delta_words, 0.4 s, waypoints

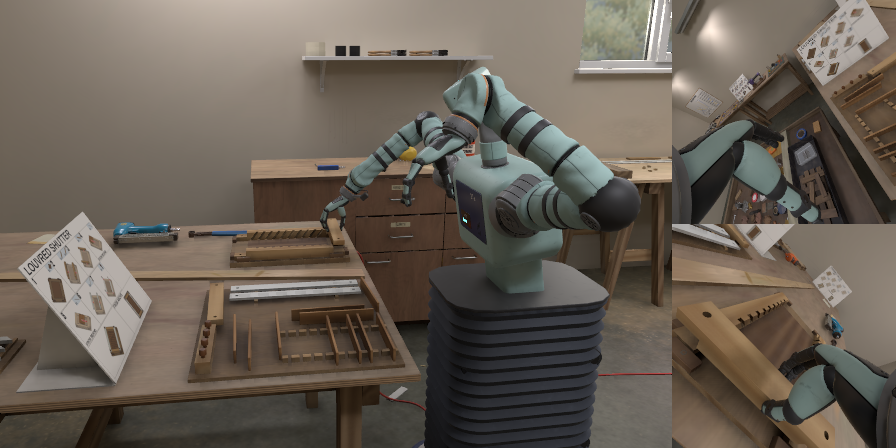R -9 566 1913, 1 100 0, -99 1 -14, 31, tips 14 17 104, 20 61 105, 6 61 105. L 169 240 1017, 0 100 0, 89 -1 46, 81, tips 13 10 103, 18 -89 104, 3 -90 105. Base. Camera 1441, 0 28 96, 100 0 0

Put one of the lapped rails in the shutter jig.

R left 1 down 1 near 1 tipnear 2 tipright 2 close 15t502524493i499488497m500488496 L right 0 B500500500
